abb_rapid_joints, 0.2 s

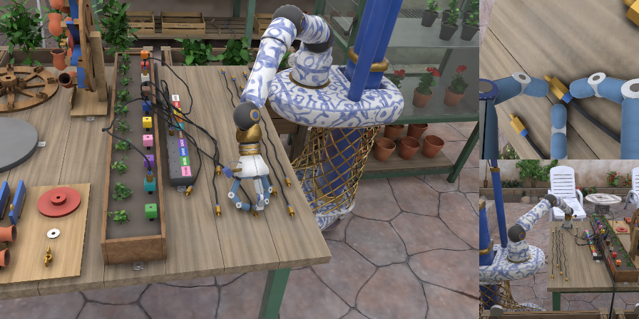R joints -46 59 10 68 32 31 110, 423 603 9, -3 58 -81, 5 -81 -58, 26, tips 0 -21 133, 18 11 132, -19 10 133. Torso joints 492. Base. Camera 699 1331 805, -22 -74 -63, -97 21 9
MoveAbsJ [-45.6,59.2,9.6,67.7,32.3,31.1,110.3], vmax, fine, tool0;
g_MoveTo 26.3;
Set_thumb [0.0,-21.2,132.9];
Set_index [18.0,10.9,132.2];
Set_middle [-18.6,10.3,132.8];
Set_torso [492.2];
Set_base [0.0,0.0,0.0];

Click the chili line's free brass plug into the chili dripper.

MoveAbsJ [-45.6,59.3,9.7,67.6,32.4,30.9,110.2], vmax, fine, tool0;
g_MoveTo 18.6;
Set_thumb [0.0,-15.2,132.9];
Set_index [14.0,7.9,133.2];
Set_middle [-13.5,8.3,132.8];
Set_base [0.0,0.2,0.0];
